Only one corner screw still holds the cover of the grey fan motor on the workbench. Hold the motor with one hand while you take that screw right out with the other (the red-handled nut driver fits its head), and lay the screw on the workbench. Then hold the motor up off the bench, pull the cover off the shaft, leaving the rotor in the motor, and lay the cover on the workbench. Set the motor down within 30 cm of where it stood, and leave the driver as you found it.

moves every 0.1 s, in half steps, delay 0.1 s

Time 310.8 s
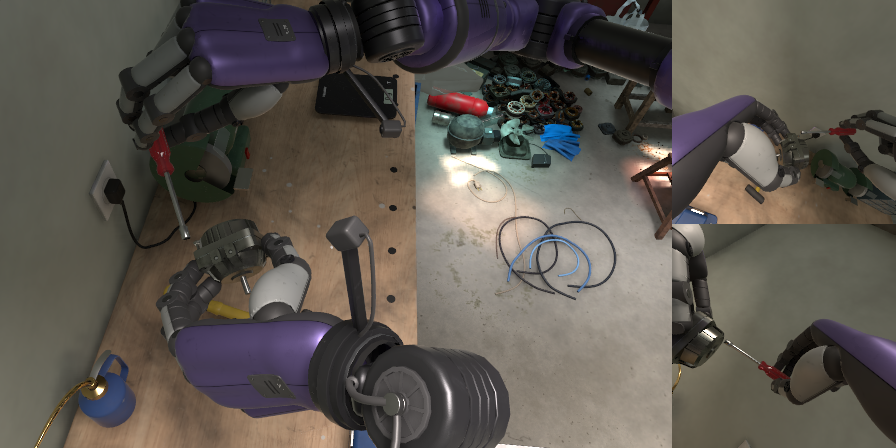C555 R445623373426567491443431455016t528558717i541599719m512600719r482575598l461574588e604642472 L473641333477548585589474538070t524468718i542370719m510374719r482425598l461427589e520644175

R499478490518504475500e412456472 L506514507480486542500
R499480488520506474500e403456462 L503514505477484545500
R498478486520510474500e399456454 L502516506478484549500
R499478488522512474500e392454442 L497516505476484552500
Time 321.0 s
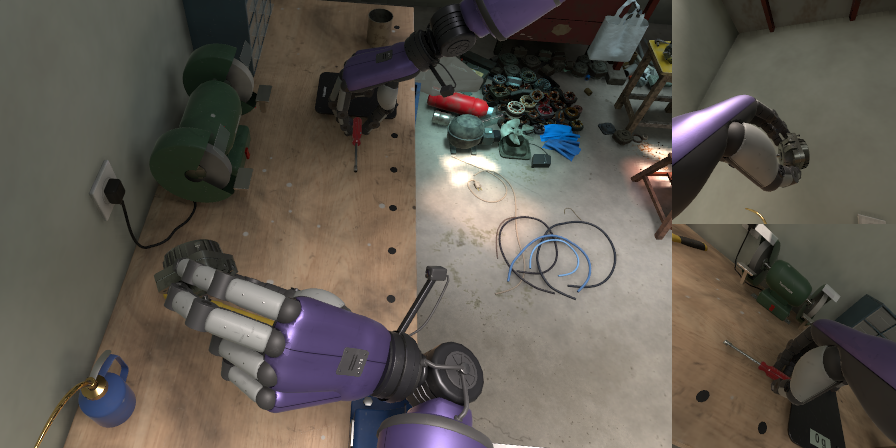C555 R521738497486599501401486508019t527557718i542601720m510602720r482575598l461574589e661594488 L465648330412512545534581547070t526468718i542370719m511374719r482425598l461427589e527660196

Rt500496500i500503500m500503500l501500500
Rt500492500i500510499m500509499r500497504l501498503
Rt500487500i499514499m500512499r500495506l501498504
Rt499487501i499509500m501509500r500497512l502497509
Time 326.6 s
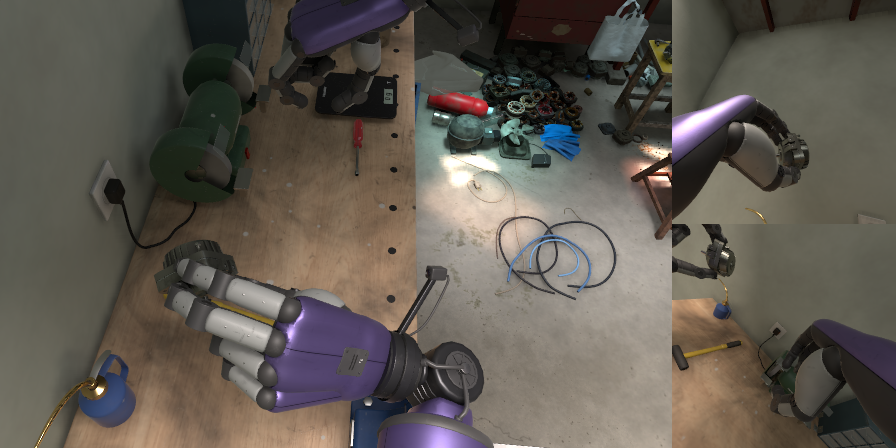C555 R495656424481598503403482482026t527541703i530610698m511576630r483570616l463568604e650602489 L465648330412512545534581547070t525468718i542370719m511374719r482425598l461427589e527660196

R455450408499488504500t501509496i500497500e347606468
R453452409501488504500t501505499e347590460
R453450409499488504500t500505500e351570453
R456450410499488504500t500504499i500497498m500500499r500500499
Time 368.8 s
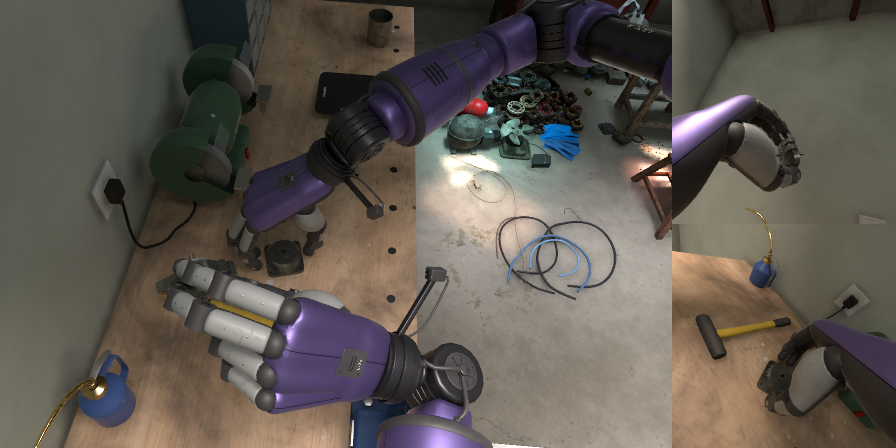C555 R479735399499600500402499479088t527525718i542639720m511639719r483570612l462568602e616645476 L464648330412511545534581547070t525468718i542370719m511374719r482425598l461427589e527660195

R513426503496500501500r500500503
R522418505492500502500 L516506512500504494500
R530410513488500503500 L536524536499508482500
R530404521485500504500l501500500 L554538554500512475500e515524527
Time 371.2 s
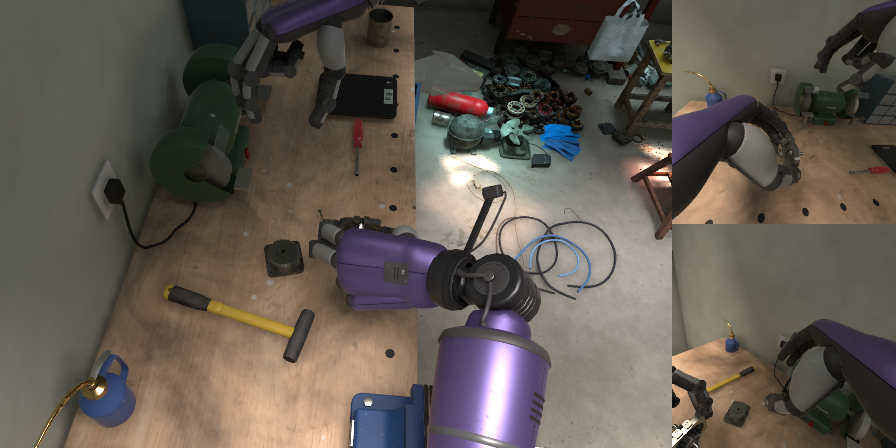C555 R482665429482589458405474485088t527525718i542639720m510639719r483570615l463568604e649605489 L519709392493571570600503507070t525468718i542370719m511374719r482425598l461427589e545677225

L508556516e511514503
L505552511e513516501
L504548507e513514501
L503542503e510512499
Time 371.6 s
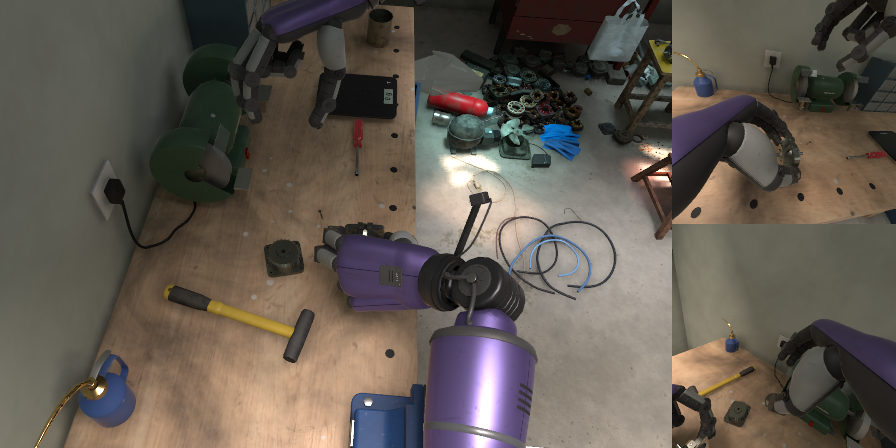C555 R482665429482589458405474485088t527525718i542639720m510639719r483570615l463568604e649605489 L521721396496571570600500505070t525468718i542370719m511374719r482425598l461427589e548680227

L502536501e518520497
L501526498e519524495
Le512514497
hold
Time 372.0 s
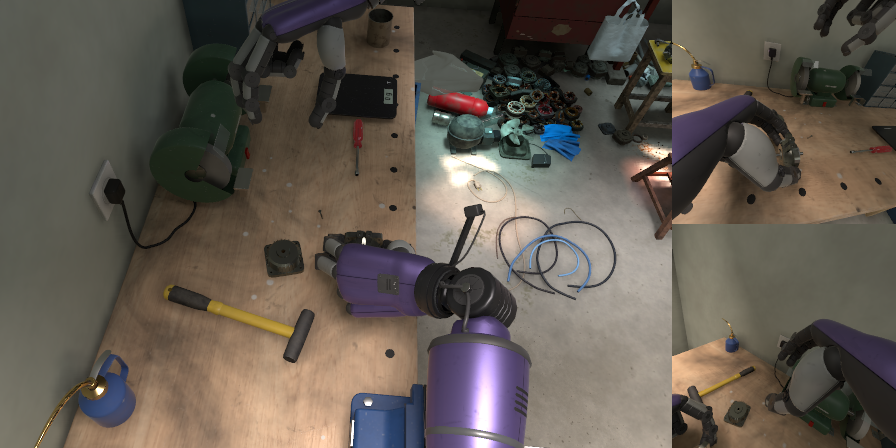C555 R483665429482589458405474485088t527525718i542639720m510639719r483570615l463568604e649605489 L521728397497571570600500505070t525468718i542370719m511374719r482425598l461427589e552684227

hold
hold
hold
hold
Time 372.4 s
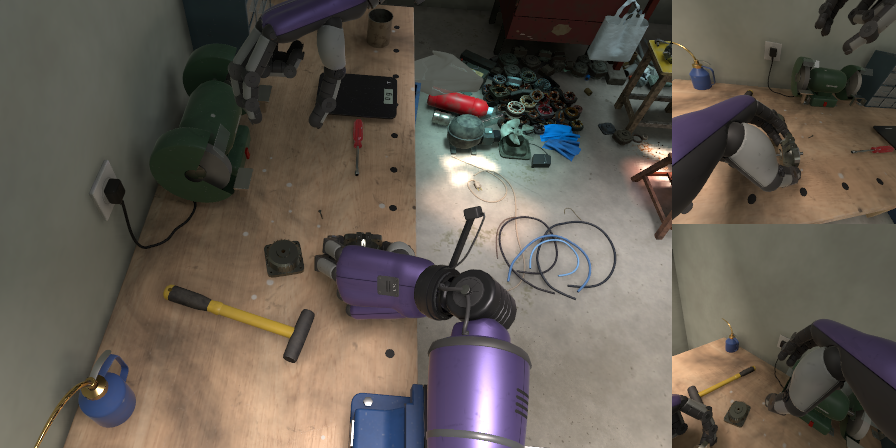C555 R483665429482589458405474485088t527525718i542639720m510639719r483570615l463568604e649605489 L521729396496571570600500505070t525468718i542370719m511374719r482425598l461427589e552684227

R506498500
R508498500
hold
hold
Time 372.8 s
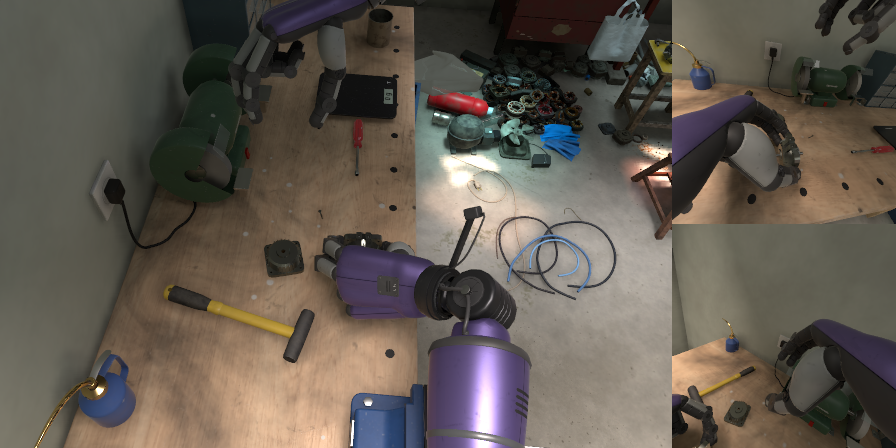C555 R483665429482589458405474485088t527525718i542639720m510639719r483570615l463568604e650605489 L521729396496571570600500506070t525468718i542370719m511374719r482425598l461427589e552684226

hold
L502498499
L502502499
L504502499498500501500
L504502499
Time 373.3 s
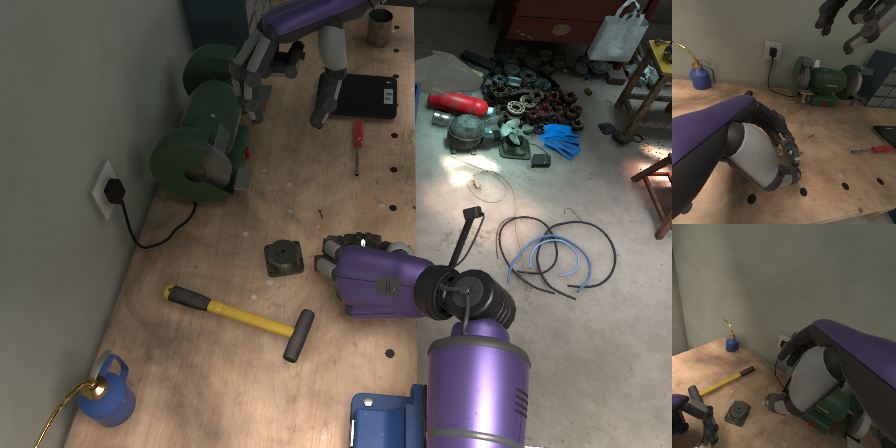C555 R483665429482589458405474485088t527525718i542639720m510639719r483570615l463568604e650605489 L521729396496571570600500505070t525468718i542370719m511374719r482425598l461427589e552684227

L504502499
L502506499
L502506499500500500500
L501506498
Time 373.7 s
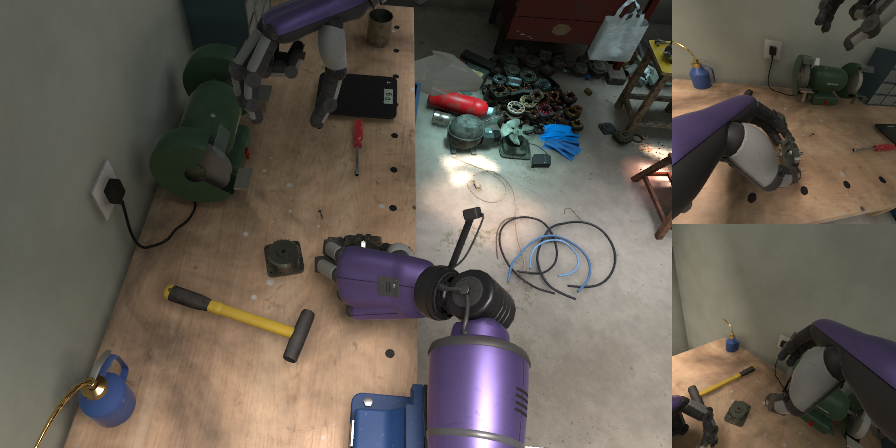C555 R483665429482589458405474485088t527525718i542639720m510639719r483570615l463568604e650605489 L521731397496572569600500505070t525468718i542370719m511374719r482425598l461427589e553685227

L503506497
L503506497
L502506499
R504498499 L502496499
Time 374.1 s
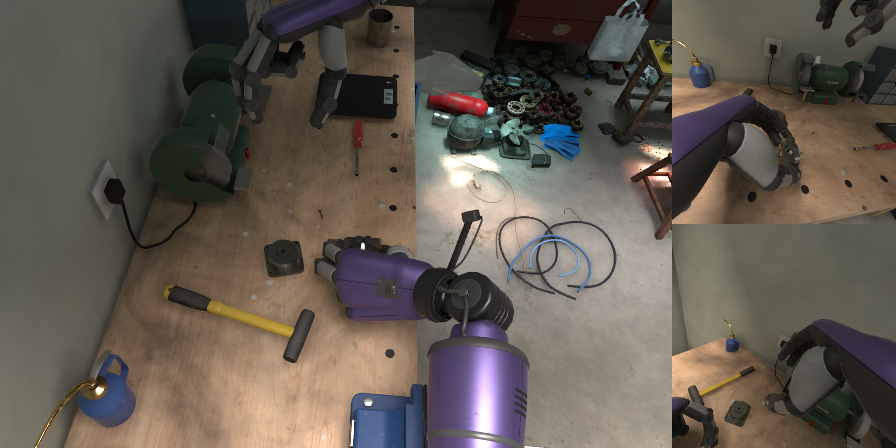C555 R483665429482589458405474485088t527525718i542639720m510639719r483570615l463568604e650605489 L521732396496572570600500505070t526468718i542370719m511374719r482425598l461427589e554686227

hold
hold
hold
hold
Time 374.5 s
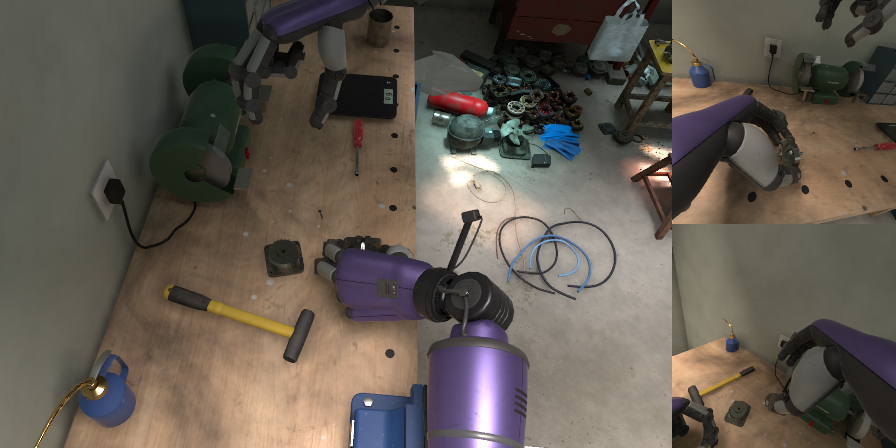C555 R483665428482589458405474485088t527525718i542639720m510639719r483570615l463568604e650605489 L521732396496572569600500506070t526468718i542370719m511374719r482425598l461427589e554686227

hold
Lt505464493i498519497m499516495
Lt501489499i499506499m500505499
Lt500501500i500499500m500499500l500500501
Lt500502500i500498500m500497500l500500501
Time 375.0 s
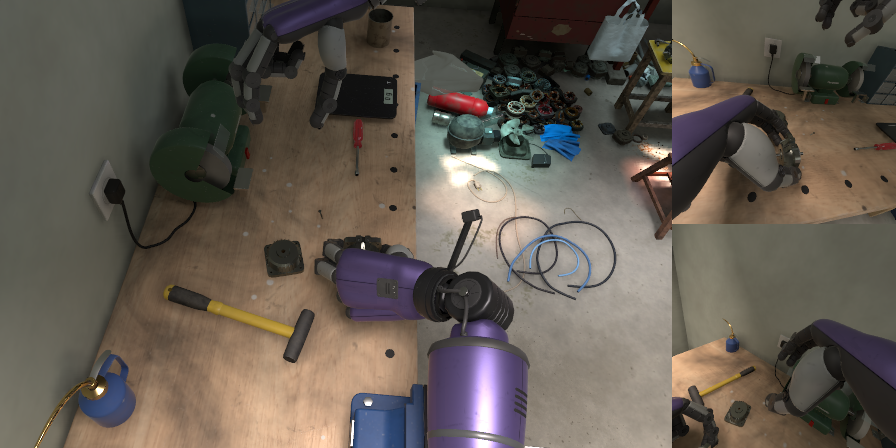C555 R483665428482589458405474485088t527525718i542639720m510639719r483570615l463568604e650605489 L521732396496572569600500506073t526471718i542369720m511374719r482425598l461427589e554686227

L502498499t500502500i500496500m500496500l501500500
Lt500503500i500496500m500495500r500500501l501500500
Lt501510499i500489500m500487500r500501503l501501503
Lm500487500r500504511l502505506
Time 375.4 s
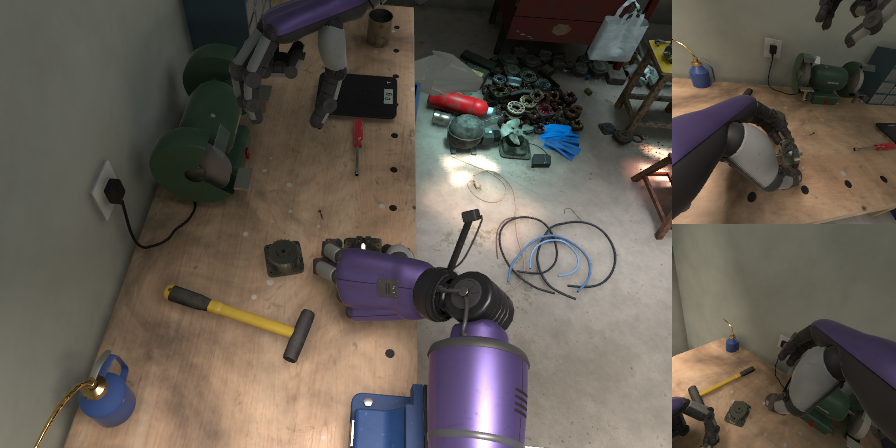C555 R483665428482589458405474485088t527525718i542639720m510639719r483570615l463568604e650605489 L521732396496572569600500506086t526476718i542362720m511365719r482425599l461427590e554686227

Lt500504500i499495500r500502507l501502506
Lr500505507l502504506
R504498501 L503496497r500503506l502503505
L504480491t500499500l502502505
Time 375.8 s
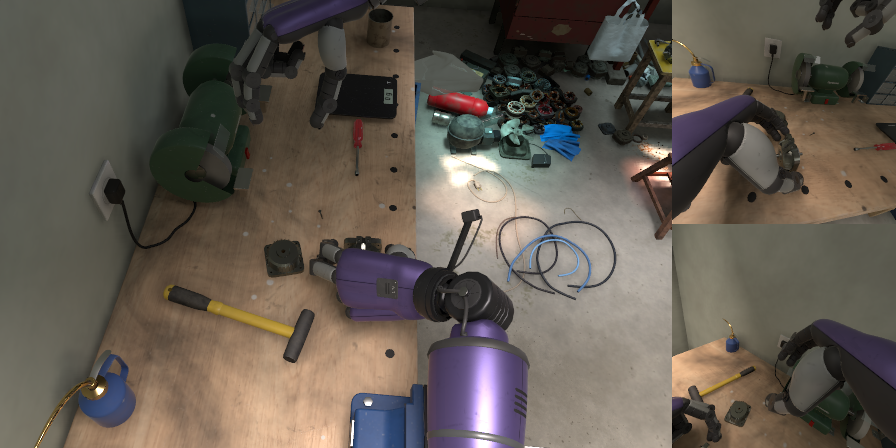C555 R483665428482589458405474485088t527525718i542639720m510639719r483570615l463568604e650605489 L521732396496572569600500506097t526480718i541357720m511357719r483430609l462433598e554686227

L503464487r500500503
L504454482r500499503l500499502e478482487
L504450482l500499502e474478488
L506438482r500499502l500499502e474478486
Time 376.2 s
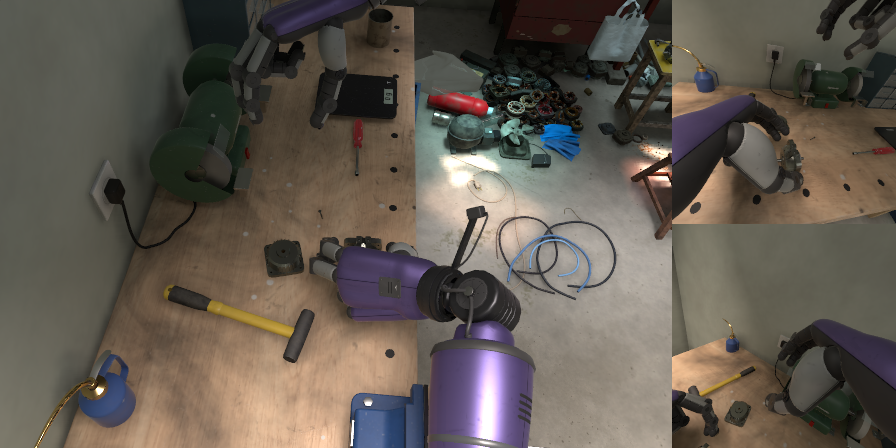C555 R483665428482589458405474485088t527525718i542639720m510639719r483570615l463568604e650605489 L521724393496572570600500506097t526480718i541357720m511357719r483431614l463433602e552685225

L505426480e472476487
L504416474e469470485
L503412470l501499501e468470482
L500410461e464468474
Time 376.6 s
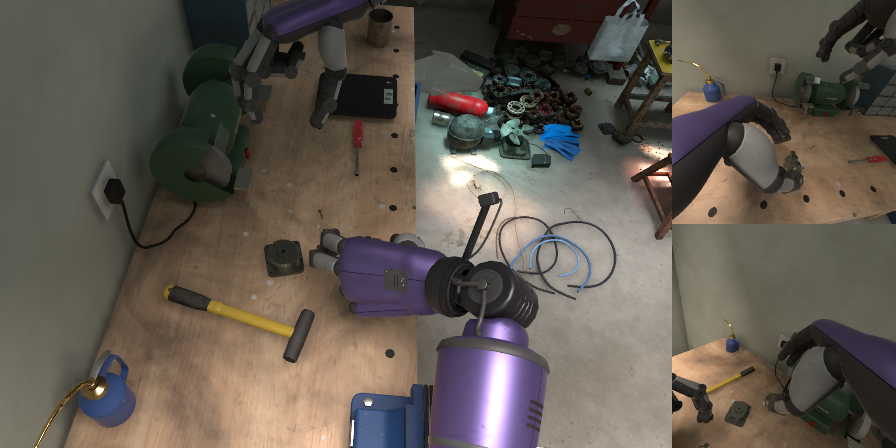C555 R483665428482589458405474485088t527525718i542639720m510639719r483570615l463568604e650605489 L521706387495572570600500506097t526480718i541357720m511357719r483430615l463432604e545679221

L497412451e464470466
L496412445e465468460
L496412445e465466460
L494414448e449444458
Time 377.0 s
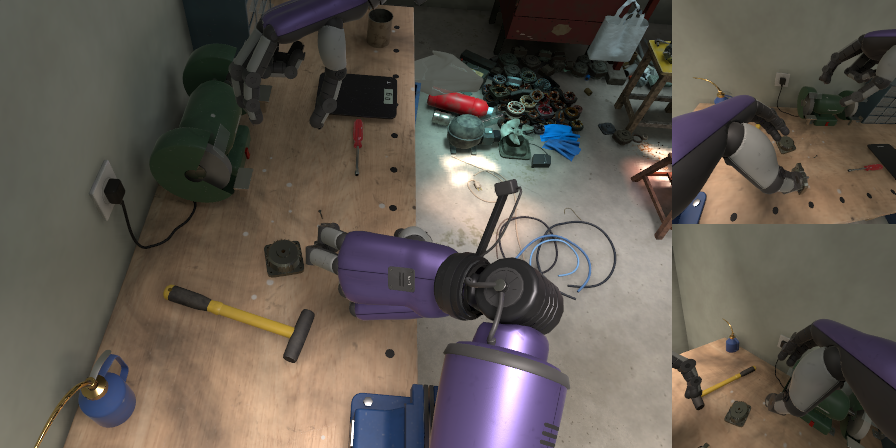C555 R483665428482589458405474485088t527525718i542639720m510639719r483570615l463568604e650605489 L520690377495572570600500506097t526480718i541357720m511357719r483430615l463432605e540675216

L495420452e443428457
L498448468e461446469
L503478489
L504498501
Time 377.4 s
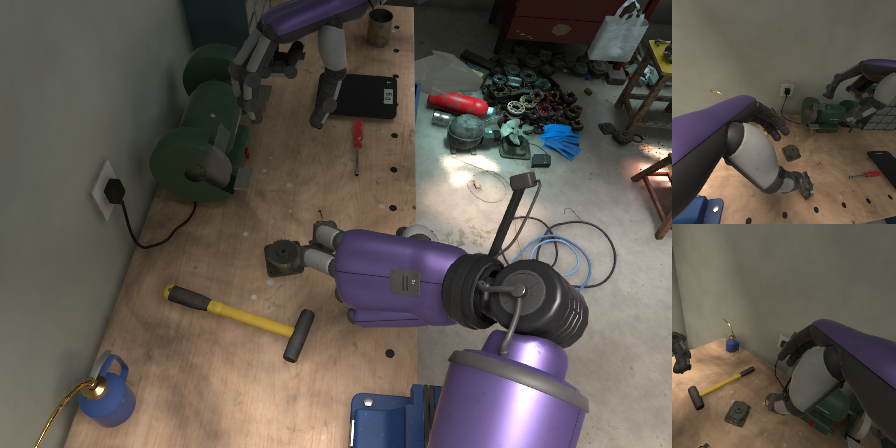C555 R483665428482589458405474485088t527525718i542639720m510639719r483570615l463568604e650604489 L519677369496572570600500506097t526480718i541357720m511357719r483430615l463432605e531664210

hold
hold
hold
hold
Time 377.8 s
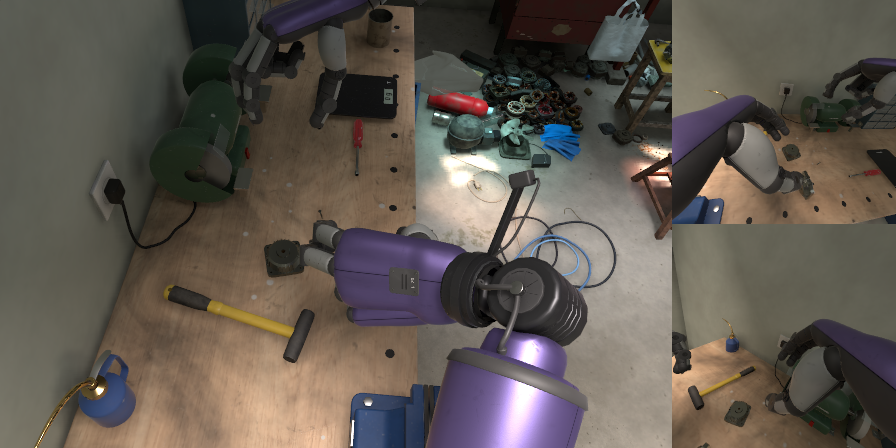C555 R483665428482589458405474485088t527525718i542639720m510639719r483570615l463568604e650605489 L518677369496572569600500506097t526480718i541357720m511357719r483430615l463432605e531663210

L504498499
hold
hold
hold
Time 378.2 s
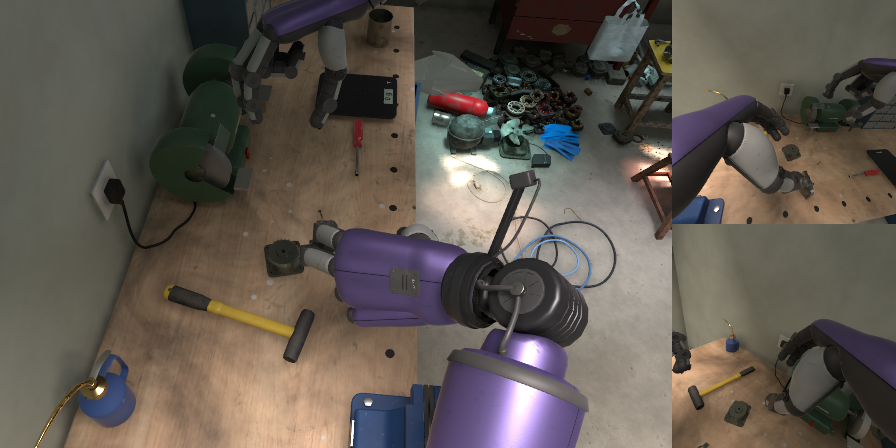C555 R483665428482589458405474485088t527525718i542639720m510639719r483570615l463568604e650605489 L519677369496572569600500506097t526480718i541357720m511357719r483430615l463432605e531663210

hold
hold
hold
hold
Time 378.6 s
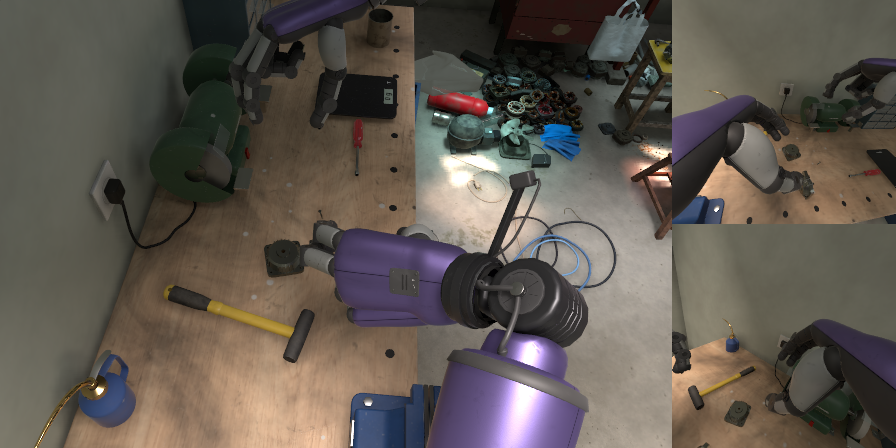C555 R483665428482589458405474485088t527525718i542639720m510639719r483570615l463568604e650605489 L519677369496572569600500506097t526480718i541357720m511357719r483430615l463432605e531663210

hold
hold
hold
hold
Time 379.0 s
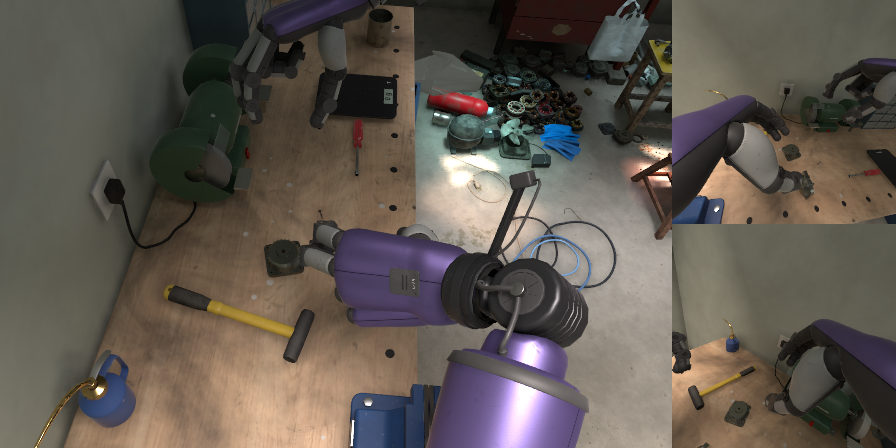C555 R483665428482589458405474485088t527525718i542639720m510639719r483570615l463568604e650605489 L519677369496572569600500506097t526480718i541357720m511357719r483430615l463432605e531663210

done
